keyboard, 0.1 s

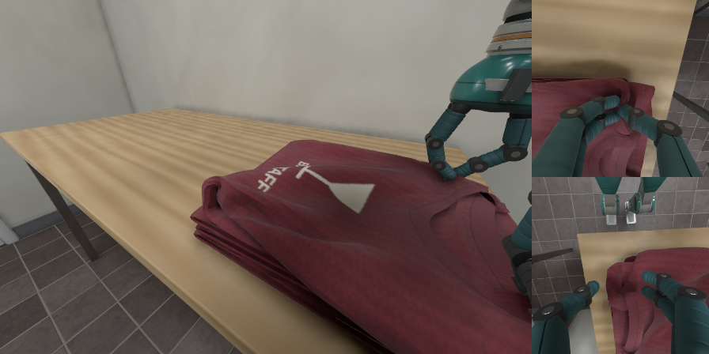R 189 106 40, -6 100 4, -84 -7 54, 58, tips 0 -38 146, 12 37 147, -12 37 147. L 286 128 257, -3 100 0, 85 2 -53, 0, tips 0 6 142, 12 -9 145, -12 -8 145. Base. Head 32 29. Camera 220, 0 48 88, 100 0 0

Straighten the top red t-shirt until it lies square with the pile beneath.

L> w1
